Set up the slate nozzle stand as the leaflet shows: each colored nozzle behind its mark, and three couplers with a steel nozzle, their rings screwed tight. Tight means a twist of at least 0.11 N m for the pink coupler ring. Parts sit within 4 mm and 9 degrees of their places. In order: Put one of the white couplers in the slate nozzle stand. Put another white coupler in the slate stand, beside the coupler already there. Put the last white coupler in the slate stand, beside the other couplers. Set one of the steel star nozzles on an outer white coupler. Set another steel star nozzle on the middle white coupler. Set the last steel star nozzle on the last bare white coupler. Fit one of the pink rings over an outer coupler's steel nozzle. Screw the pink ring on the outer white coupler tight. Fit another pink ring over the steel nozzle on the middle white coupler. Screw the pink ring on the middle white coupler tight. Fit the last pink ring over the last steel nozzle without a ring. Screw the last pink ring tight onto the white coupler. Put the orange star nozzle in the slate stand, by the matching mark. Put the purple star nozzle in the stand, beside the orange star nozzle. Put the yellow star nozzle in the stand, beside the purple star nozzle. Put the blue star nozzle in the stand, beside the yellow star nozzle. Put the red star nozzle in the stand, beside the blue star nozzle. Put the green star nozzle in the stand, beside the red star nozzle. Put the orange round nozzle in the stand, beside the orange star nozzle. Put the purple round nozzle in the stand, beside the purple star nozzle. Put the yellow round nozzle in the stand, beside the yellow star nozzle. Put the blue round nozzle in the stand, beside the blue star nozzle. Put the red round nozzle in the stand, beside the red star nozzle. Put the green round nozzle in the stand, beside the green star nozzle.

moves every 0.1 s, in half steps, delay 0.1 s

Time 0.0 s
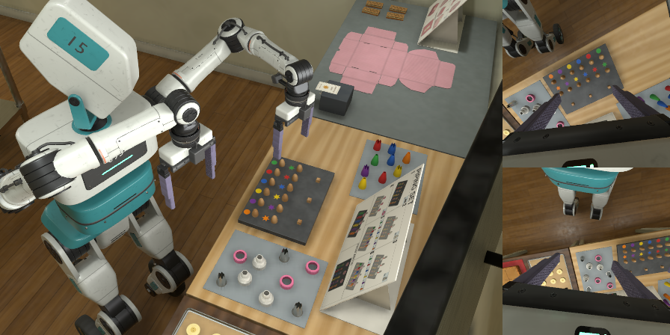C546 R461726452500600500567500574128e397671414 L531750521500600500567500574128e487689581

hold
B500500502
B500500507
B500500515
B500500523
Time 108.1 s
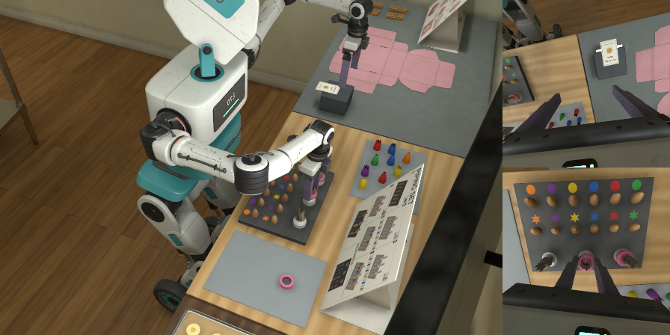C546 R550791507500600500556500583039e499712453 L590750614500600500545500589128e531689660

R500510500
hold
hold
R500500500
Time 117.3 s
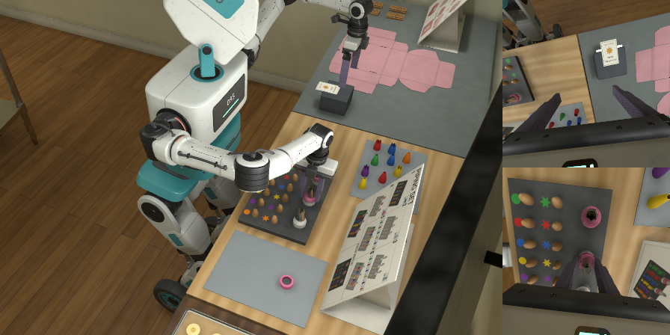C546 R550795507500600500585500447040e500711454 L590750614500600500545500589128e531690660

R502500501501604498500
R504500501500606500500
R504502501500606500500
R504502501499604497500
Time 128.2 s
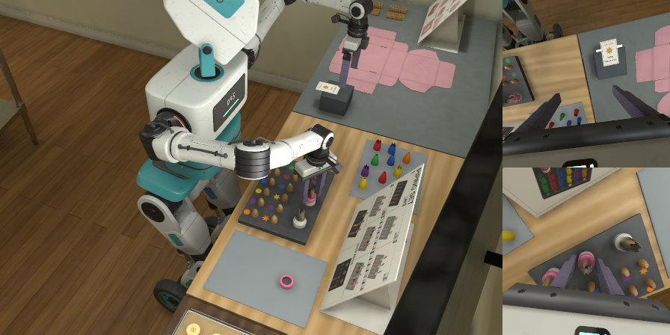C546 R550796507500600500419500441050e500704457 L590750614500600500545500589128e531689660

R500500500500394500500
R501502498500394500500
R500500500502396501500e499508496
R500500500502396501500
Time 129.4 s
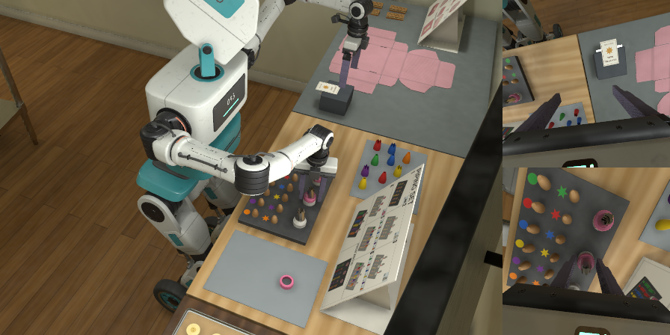C546 R550796507500600500600500493050e500713453 L590750614500600500545500589128e531689660

R499498502500394500500
R500500500500396500500
R500500500500396500500
R500502500500396500500
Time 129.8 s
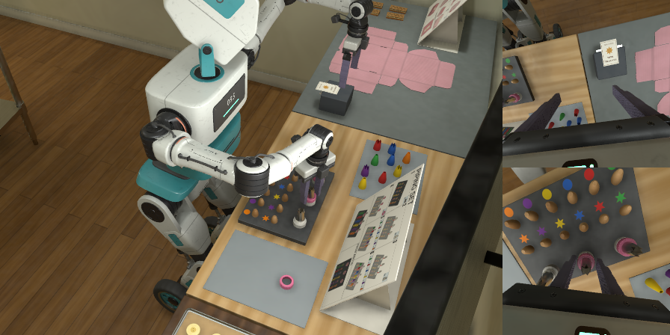C546 R550796507500600500574500567050e499714453 L590750614500600500545500589128e531690660

R500502500500396500500
R500500500500394500500
R500500500500394500500
R500500500500396500500e500500500
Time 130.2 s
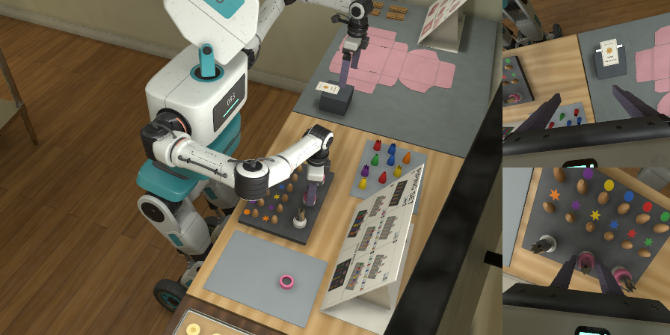C546 R550796507500600500502500600050e499716453 L590750614500600500545500589128e531690660

R500500500500420500500
R500500500500462500500
R500500500
hold
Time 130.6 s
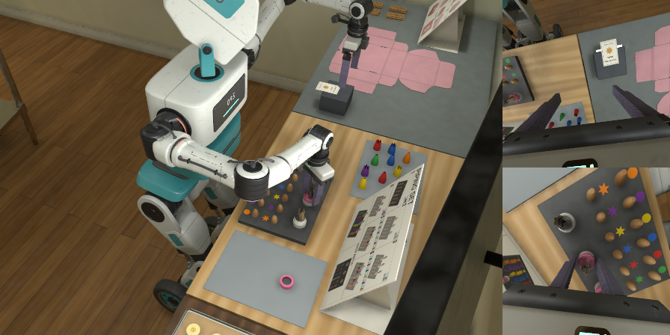C546 R550796507500600500448500585050e499717453 L590750614500600500545500589128e531689660

hold
R500500500500500500486
hold
hold
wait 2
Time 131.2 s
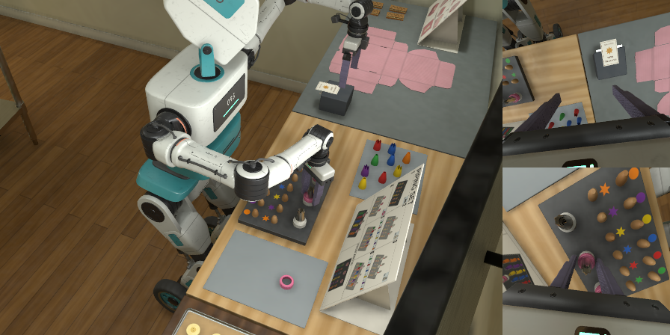C546 R550796507500600500447500585041e499717453 L590750614500600500545500589128e531689660

hold
R500500500500524500494
R500500500500566500500
R500500500500592500500
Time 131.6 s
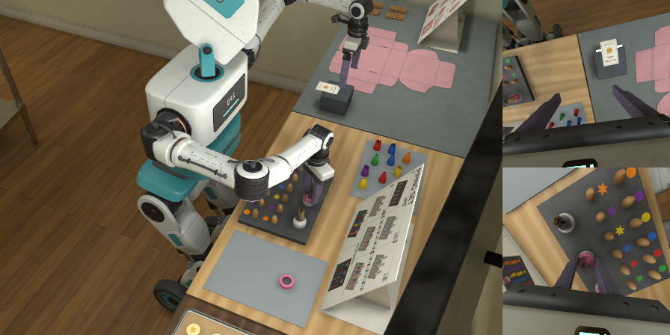C546 R550796507500600500454500589041e499717453 L590750614500600500545500589128e531690660

R500500500500600500500
R500500500500602500500
R500500500500602500500e502488505
R500500500500602500500
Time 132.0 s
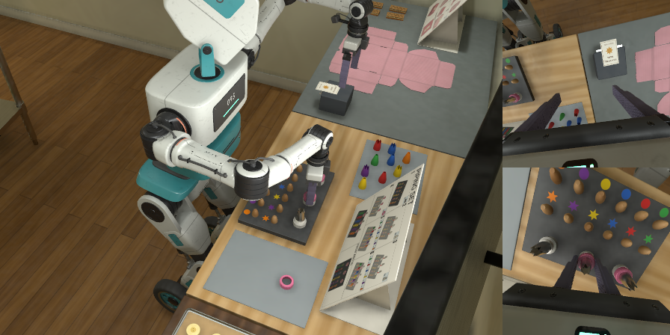C546 R550796507500600500527500596041e499716453 L590750614500600500545500589128e531690660

R499500502500602500500
R501500503500600500500
R501500503500600500500
R501500503501602498500
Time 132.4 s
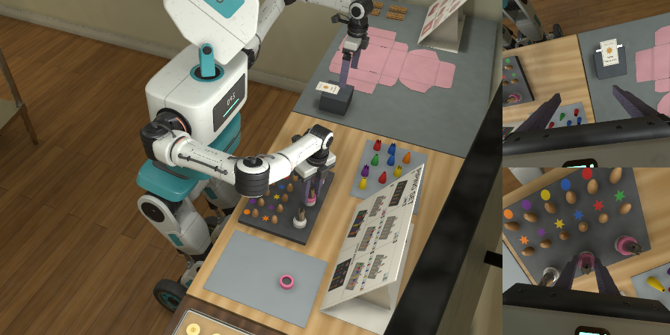C546 R550796507500600500582500558041e500714454 L590750614500600500545500589128e531689660

R501500503501602498500e499488502
R502500501501602498500
R502500501501602498500
R502500501501602498500
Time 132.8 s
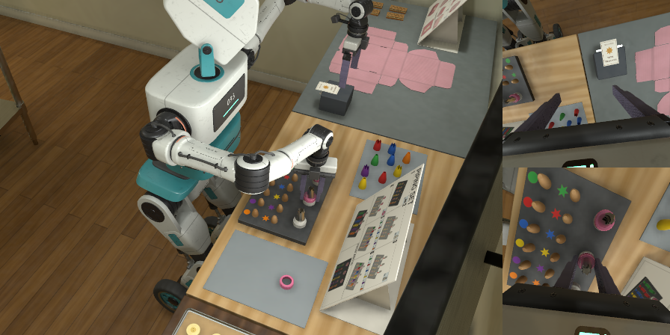C546 R550796507500600499596500473041e500712454 L590750614500600500545500589128e531689660

R502500501501602498500
R504500501500602500500e499484504
R504500501500602500500
R502500501498580499500
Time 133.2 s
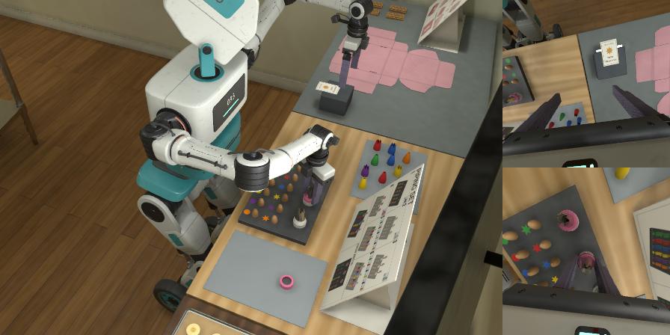C546 R550796507500600500550500413041e500710455 L590750614500600500545500589128e531689660

R500502500499538497496
hold
hold
R498502499500502500494
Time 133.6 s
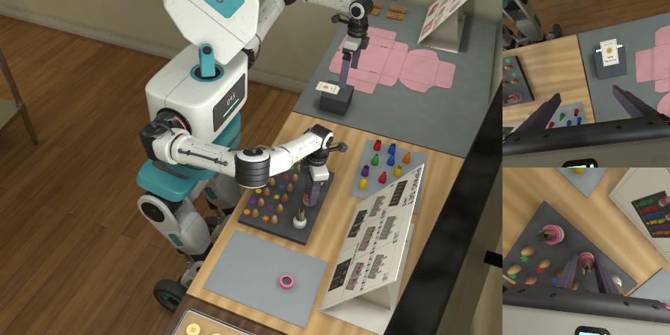C546 R550796507500600500516500401041e500708455 L590750614500600500545500589128e531689660

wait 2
R498502499501500503517
hold
R498502499500502500500
hold
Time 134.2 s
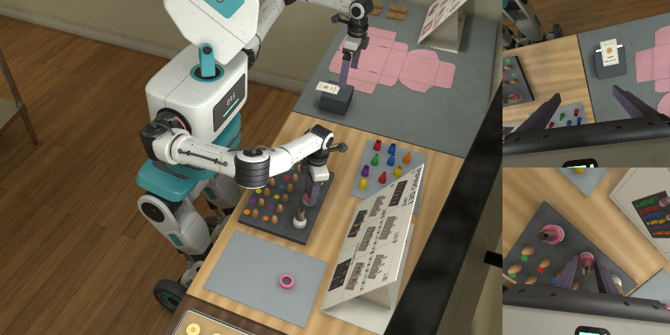C546 R550796507500600500517500401040e500708455 L590750614500600500545500589128e531689660

hold
R502498501
R502486501
R500468500
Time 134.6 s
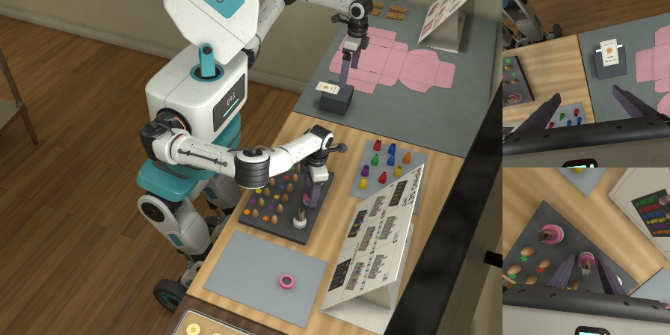C546 R550796507500600500516500401057e500708455 L590750614500600500545500589128e531689660

R498444495500498500500
R496422488500494500500
R491426470499486502500
R484452444499474502500
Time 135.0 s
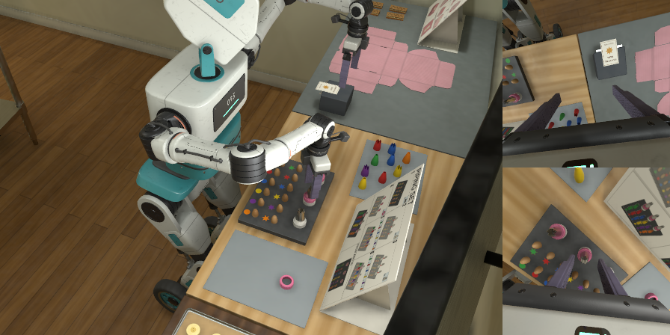C546 R549782505501600500519500402057e497703453 L590750614500600500545500589128e531689660

R477476424500466500500
R475492419500464500500
R476500422499464502500
R476502422499464502500
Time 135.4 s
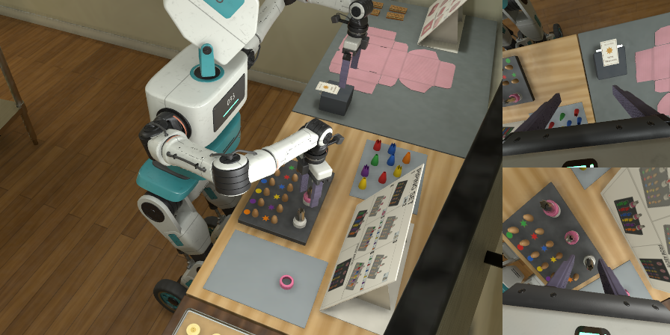C546 R544777489501600500544500410057e487701443 L590750614500600500545500589128e531690660

R476500422499464502500
R476500422500464500500e451502464
R476500422500462500500e449504465
R477500420500462500500
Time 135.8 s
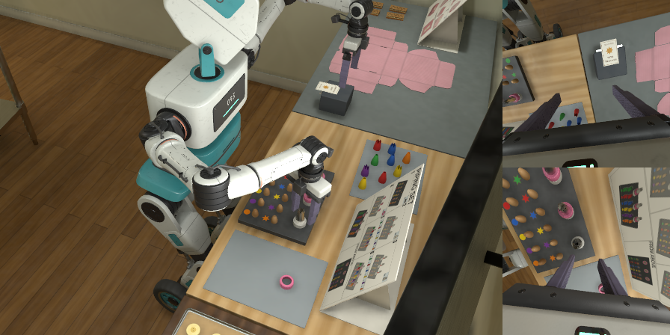C546 R539777471501600500567500426057e476703433 L590750614500600500545500589128e531689660

R475502419499464502500
R476500422497464501500
R476500422498464499500
R476504422500464500500
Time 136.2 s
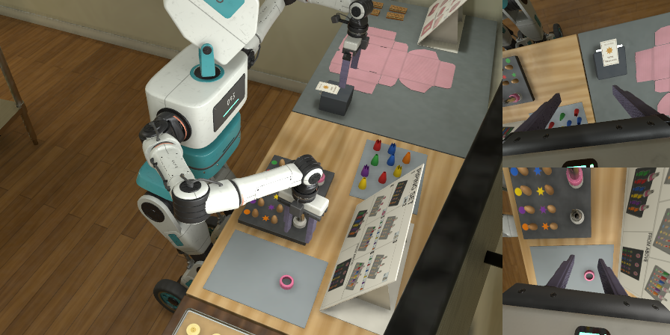C546 R533777454500600500585500448057e465706426 L590750614500600500545500589128e531689660

R477516420499468502500
R476532418499474502500
R479544431500484500500e466516488
R487550457498494499500
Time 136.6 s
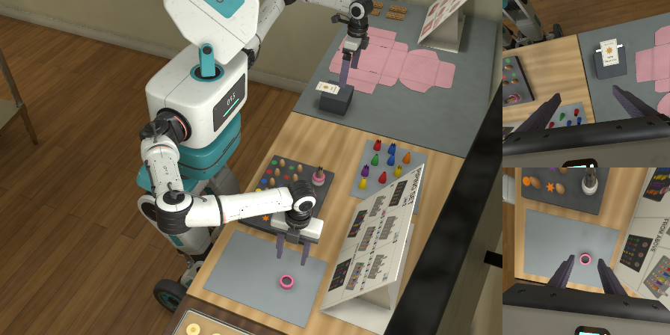C546 R529781438500600501594500467057e455711422 L590750614500600500545500589128e531689660

R494542481
R498528493
R501512498
R500504500500500500500
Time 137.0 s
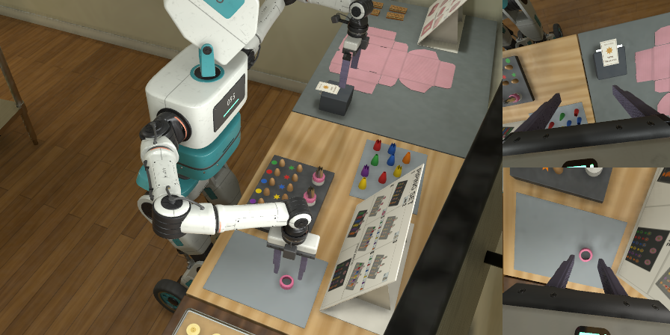C546 R527790432500600500595500469057e453713421 L590750614500600500545500589128e531690660

hold
hold
R499522502
R499544504
R499554502
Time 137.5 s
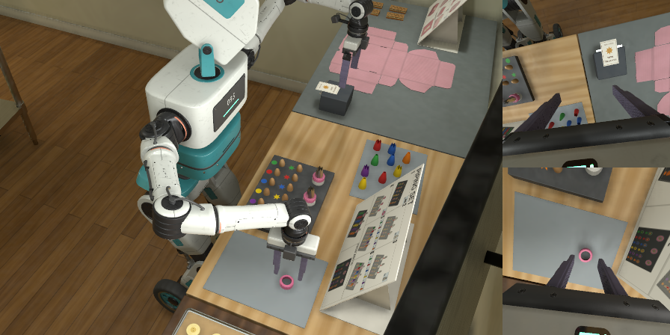C546 R527792432500600500595500470057e453714421 L590750614500600500545500589128e531690660

R500552500
R500538500
R500520500
R500508500
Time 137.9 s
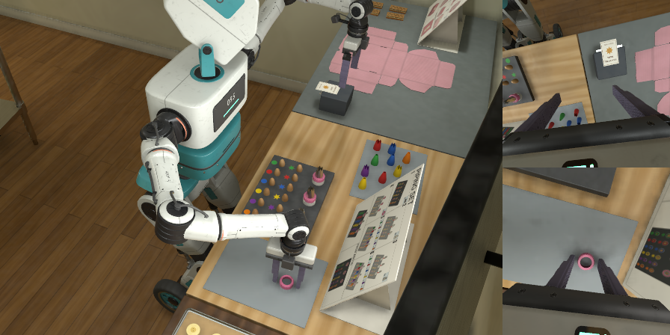C546 R527803432500600500595500470057e455718421 L590750614500600500545500589128e531690660

R500502500
hold
hold
R500500500500498500460
R500500500500498500460
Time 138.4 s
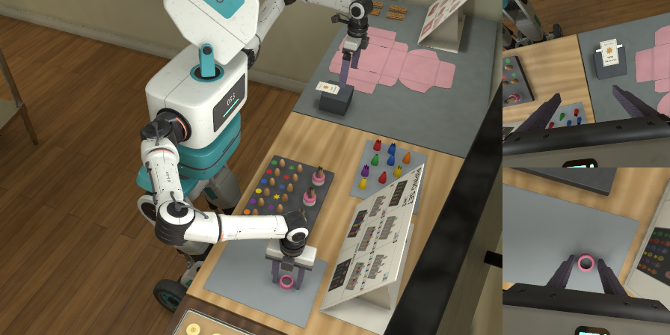C546 R527804432500600500595500470057e455719421 L590750614500600500545500589128e531690660

R500500500500500500460
hold
hold
R500500500500500500461
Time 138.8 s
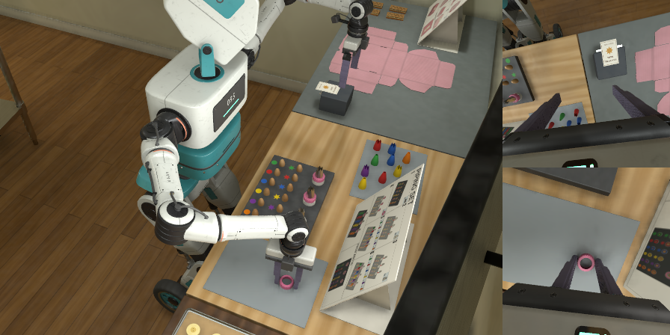C546 R527804432500600500595500470039e454719421 L590750614500600500545500589128e531690660

hold
hold
R501488503500498500500
R501470504500494500500
R502454513500486500500
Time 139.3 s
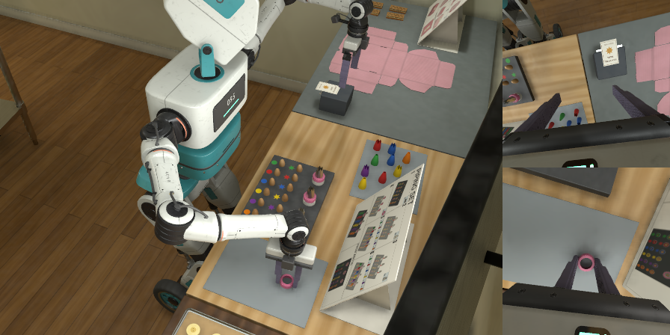C546 R527802432500600500596500471039e454719421 L590750614500600500545500589128e531690660

R506450525500474500500
R509452535499466502500
R511460542499464502500
R512466546502464501500e518476508
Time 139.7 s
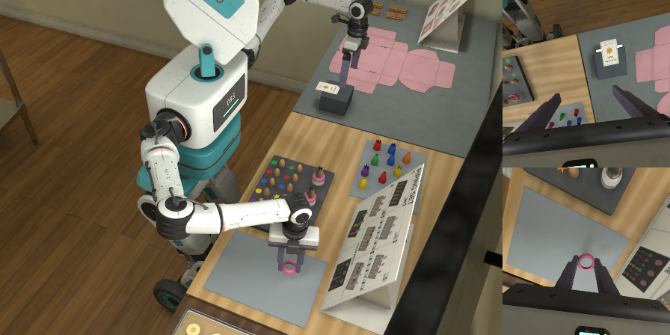C546 R528792438500600499600500492039e455715421 L590750614500600500545500589128e531690660

R513472549502464501500e522478510
R513476553500464500500e526486511
R513480553500464500500e530490512
R513482553502466501500e531492513
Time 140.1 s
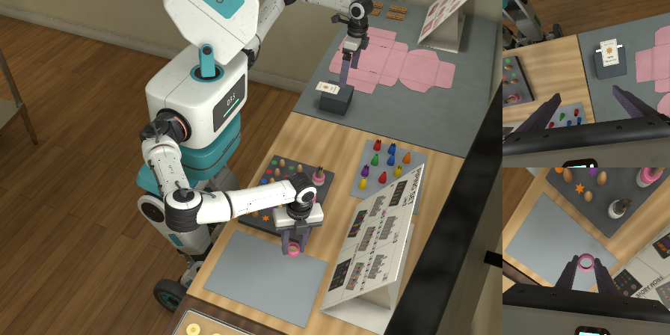C546 R531786450500600500598500520039e460711424 L590750614500600500545500589128e531690660

R515486556502466501500
R512490557500464500500
R515490556500464500500
R516490558500464500500
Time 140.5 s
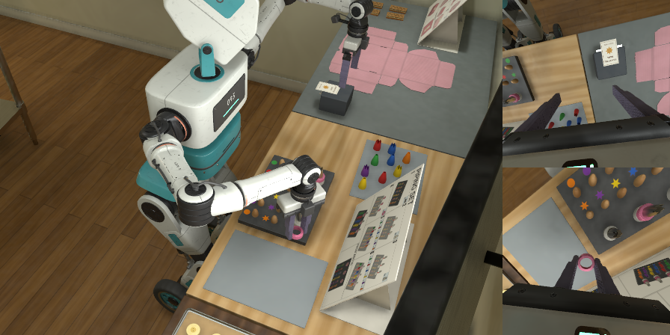C546 R534782462500600500589500546039e467709427 L590750614500600500545500589128e531689660

R516492563503466499500
R516492565503474499500
R515494562500488500500
R513496553500496500500
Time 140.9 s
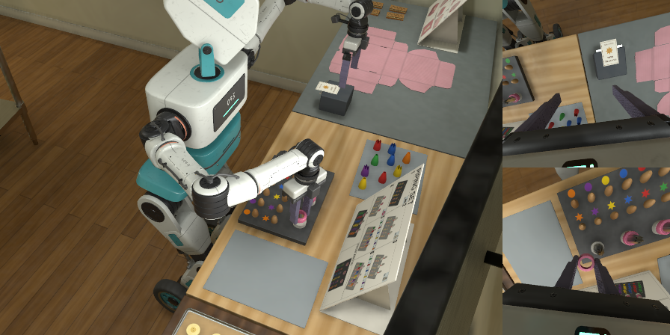C546 R538781476500600500576500565039e476708431 L590750614500600500545500589128e531689660

R510498537
R507498523
R504500514
R502500507
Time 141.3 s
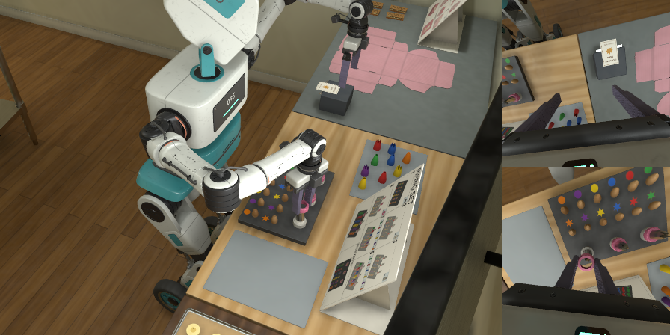C546 R540780484500600500576500565039e482707436 L590750614500600500545500589128e531689660

R501500503
hold
hold
R500512500500510500500
R500524500500520500500
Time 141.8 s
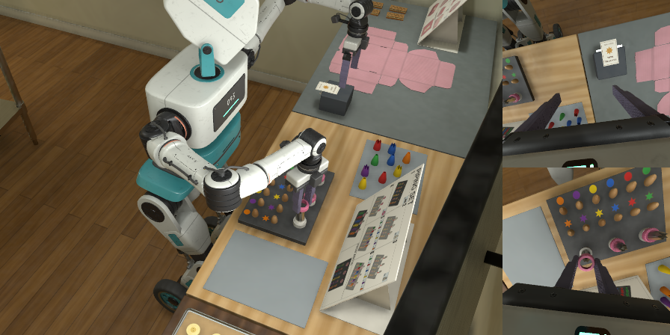C546 R540780484500600500576500565039e482708436 L590750614500600500545500589128e531689660

R497528501500526500500e505502504
R497528501498528499500
R500534500500524500500
R500540500500516500500
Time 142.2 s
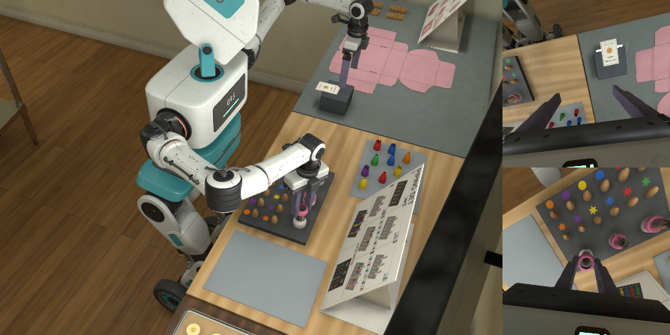C546 R540786485500600500587500550039e483708436 L590750614500600500545500589128e531690660

R500532500
R500520500
R500514500
R500510500
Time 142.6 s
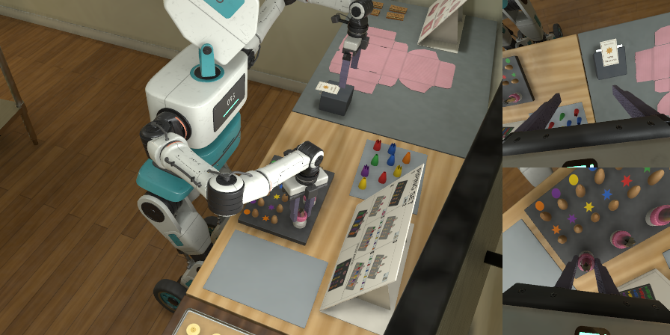C546 R540793485500600500590500544039e484712436 L590750614500600500545500589128e531689660

R500506500
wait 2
R500498500
R500492500
hold
